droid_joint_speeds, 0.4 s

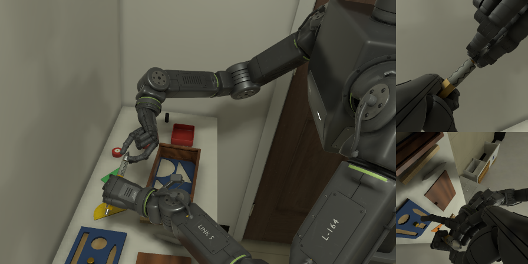R joints 35 21 -42 87 90 -66 -145, 515 31 992, 56 70 -44, -82 53 -21, 15, tips 13 25 104, 21 52 106, 4 53 105, -9 35 47, -18 35 42. L joints 18 33 -55 96 -47 -28 115, 546 74 913, 53 -49 -69, -82 -10 -56, 21, tips 4 -2 103, 17 -35 53, 4 -34 54, -8 -32 48, -19 -31 46. Torso joints 839. Base. Camera 338 636 1516, 3 -82 -57, -99 -12 12

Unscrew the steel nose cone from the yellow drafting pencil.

[0.01, -0.09, 0.11, -0.14, 0.05, 0.13, 2.04, 0.69, 0.000, -0.003, 0.000, -0.003, 0.006, -0.001, 0.003, 0.009, 0.000, 0.001, -0.004, 0.018, 0.000, -0.004, 0.011, 0.00, 0.00, 0.00, 0.00, 0.00, 0.00, 0.00, 0.75, -0.007, 0.000, 0.000, 0.003, 0.001, 0.006, 0.000, 0.003, 0.000, -0.001, 0.004, 0.012, 0.007, 0.001, 0.005, 0.000, 0.000, 0.000, 0.000]
